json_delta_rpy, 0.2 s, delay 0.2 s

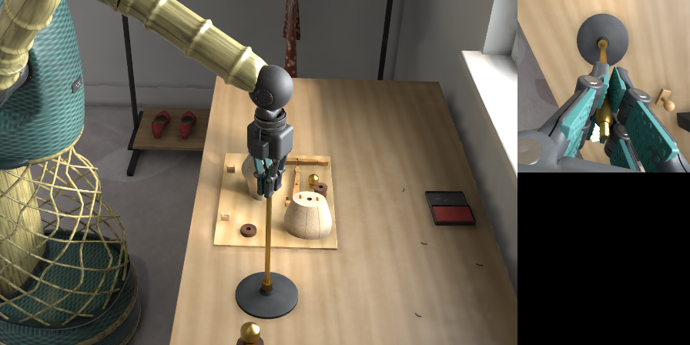R 837 -452 331, 1 0 -100, 92 -38 1, 5. Base. Camera 1040 -1628 1220, -15 80 -58, 98 20 1

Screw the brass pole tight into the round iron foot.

{"arm": {"position": {"x": 0.0, "y": 0.5, "z": 0.1}, "rotation": {"roll": 0.2, "pitch": 0.1, "yaw": -22.9}, "grip": 0.00}}
